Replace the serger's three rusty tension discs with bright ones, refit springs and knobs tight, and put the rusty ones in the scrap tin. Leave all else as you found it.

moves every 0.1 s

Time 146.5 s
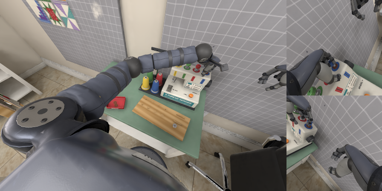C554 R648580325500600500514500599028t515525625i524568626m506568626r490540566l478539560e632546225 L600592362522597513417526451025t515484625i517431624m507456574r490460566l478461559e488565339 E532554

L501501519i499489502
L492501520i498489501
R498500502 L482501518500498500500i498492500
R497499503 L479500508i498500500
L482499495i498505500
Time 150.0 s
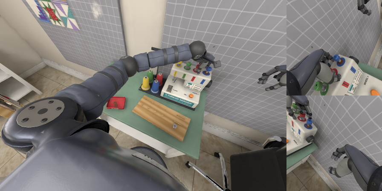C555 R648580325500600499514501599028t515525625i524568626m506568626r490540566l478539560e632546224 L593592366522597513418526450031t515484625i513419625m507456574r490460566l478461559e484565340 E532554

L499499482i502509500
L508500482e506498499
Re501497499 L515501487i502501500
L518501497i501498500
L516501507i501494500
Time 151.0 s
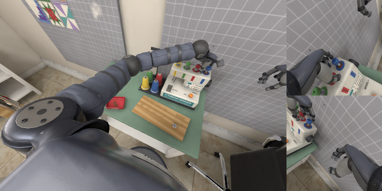C555 R648580325500600499514501599028t515525625i524568626m506568626r490540566l478539560e632545224 L596591367522597513417526451034t515484625i516413625m507456574r490460566l478461559e487563339 E532554

L482499495i497505500
L489499486i498508500
R501499496 L500499481i499510500
R502500497 L509500482i501509500
L516501487i501504500
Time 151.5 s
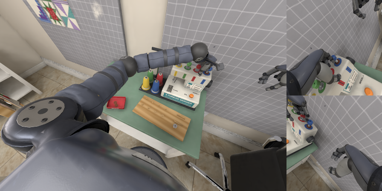C554 R648579325500600500514500599028t515525625i524568626m506568626r490540566l478539560e633545224 L595591361522597513417526450028t515484625i514426625m507456574r490460566l478461559e484565341 E532554

L519501497i501499500
L515501508i501496500
L509501516i500493501
L499500519i499492501
R498500502 L489500520i498494500e493494505
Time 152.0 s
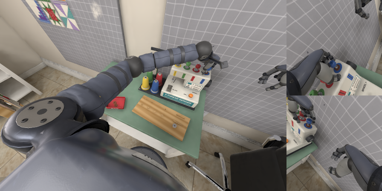C554 R648580325500600500514501599028t515525625i524568626m506568626r490540566l478539560e632545224 L599591366522597513417525451032t515484625i515418626m507456574r490460566l478461559e489564338 E532554

R497499502 L483499512e486497507
L481499504i499504499
L484499503499500502500i500505500
R501500498 L491497507497500505500i501504500
L508497510495500507500
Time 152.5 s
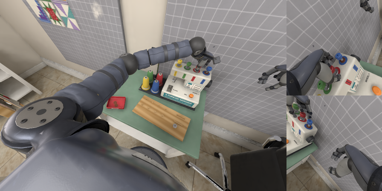C554 R648580325500600499514501599028t515525625i524568626m506568626r490540566l478539560e632545224 L593591370517598510416520449030t515484624i515422625m507456574r490460566l478461559e485562341 E532554

L524497508495500509500
R501500500 L529495499494500512500
L526494491493500513500
L514495492495500508500e532478479
L503497497
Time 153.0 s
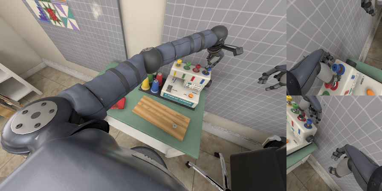C554 R648580325500600500514500599028t515525625i524568626m506568626r490540566l478539560e631545225 L603589369499600499414499449030t515484624i515422625m507456574r490460566l478461559e507550330 E532554

hold
hold
hold
hold
L501500499
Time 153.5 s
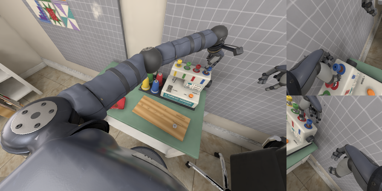C554 R648580325500600499514501599028t515525625i524568626m506568626r490540566l478539560e632545224 L603589368500600500414500449030t515484624i515422625m507456574r490460566l478461559e508550329 E532554

L501500499
hold
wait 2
Lt500495500i500504500
L499500501
Li500504500
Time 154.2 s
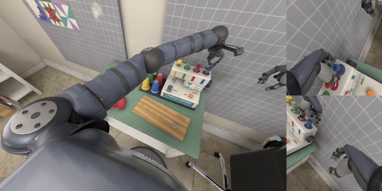C554 R648580325500600499514501599028t515525625i524568626m506568626r490540566l478539560e632545224 L604589368500600500414500449025t515481625i515425625m507456574r490460566l478461559e508550329 E532554

Lt500496500i500504500
Lt500496500i500504500
Lt500496500i500504500
Lt500495500i500504500
Lt500495500i500504500
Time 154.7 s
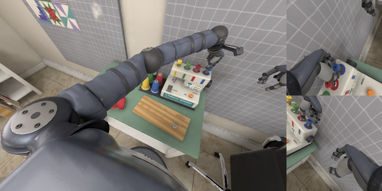C554 R648580325500600499514501599028t515525625i524568626m506568626r490540566l478539560e632545224 L604589368500600500414500449017t515476625i515431625m507456574r490460566l478461559e508550329 E532554

Lt500495500i500504500
Lt500495500i500504500
L500500500t499500500i500504500
Lt500498499i500502499
Lt501492498i501507498m500500499r500500498l500500499
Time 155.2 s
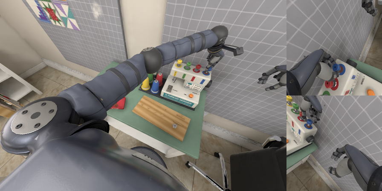C554 R648580325500600499514501599028t515525625i524568626m506568626r490540566l478539560e632545224 L604589368500600500414500449012t515473625i515434625m507456574r490460566l478461559e508550329 E532554

Lt501486496i501511497m500500497r500500497l501500497
L500500500500493500500t502484496i502513497e499493501
L500500500500480500500t501485496m500500497r500500497l501499497e501486500
L500500500501471500500m500500497r500500497l501499497
L500500499501468500500m500500497
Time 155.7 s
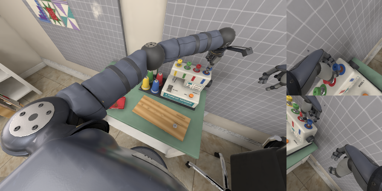C554 R648579325500600499514501599028t515525625i524568626m506568626r490540566l478539560e632545224 L604588368500600500435500424010t515471624i516435625m507456570r490460562l479460555e509545328 E532554

L500497500500475500500i501513496m500500497r500500497l500500498
L500493500500488500500m500500497l500500498
L500486500
L498478499m500500497r500499497l500499498
L492478492
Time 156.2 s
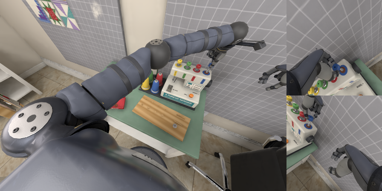C555 R648580325500600499514501599028t515525625i524568626m506568626r490540566l478539560e632545224 L603581368500600500449500414010t515471624i515435625m507456566r490459558l479460552e513541325 E532554

L483486482m500500497
R498500501 L474493476
R492500507 L468501471m500499498r499499499l500499499
R484499515 L464510467
R476500523 L465520467e468510518
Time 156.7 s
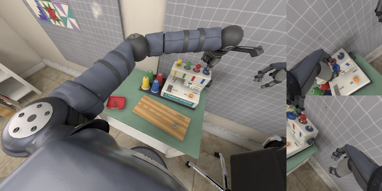C554 R643580330500600499514501599028t515525625i524568626m506568626r490540566l478539560e631545227 L587582353501600501449501414010t515471624i515435625m507455563r490458556l478458551e495542338 E532554

R469500530 L467528470r500498499e472511514
R464500535 L470535472
R461500538 L472539475
R461499539e482496537 L474540476
R460500538e480493535 L474541476
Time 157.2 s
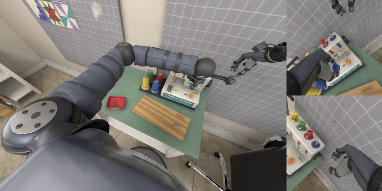C555 R623580350500600499514501599028t515525625i524568626m506568626r490540566l478539560e624544245 L572601338501600501449501414010t515471624i515435625m507455563r490457556l478458551e482552343 E532554

R460500537 L474540476
R461501537 L475539477
R465509534 L475540477499500501500
R471516529 L475540478e488521499
R483523517 L478543480e490522497
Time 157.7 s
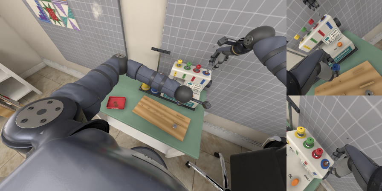C555 R604585368500600499514501599028t515525625i524568626m506568626r490540566l478539560e610544264 L558624326500600500449500414010t515471624i515435625m507455563r490457556l478458551e475564343 E532554

R494526505 L482544483e492525495
R500522499 L488543487e495523494
R501516498 L493540493
R501507500 L498531497
L499522499
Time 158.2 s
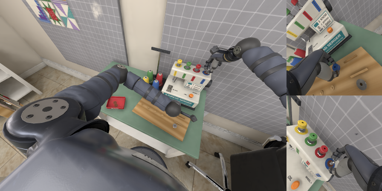C555 R604594368500600499514501599028t515525625i524568626m506568626r490540566l478539560e609549265 L553645321500600500449499414010t515471624i515435625m507455563r490457556l478458551e472576340 E532554

L500514500
L500508500
L500504500
L500501500
hold
hold
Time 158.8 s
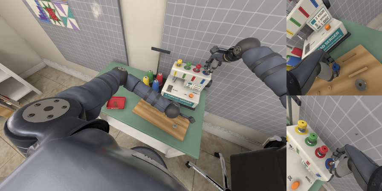C554 R604594368500600499514501599028t515525625i524568626m506568626r490540566l478539560e609549265 L553648321500600500449499414010t515471624i515435625m507455563r490457556l478458551e472579339 E532554

hold
hold
hold
L499500500
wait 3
Rt500506500i500494500m500494500 Lt501493498i501507498
R499500500 Lt499500500i500501500
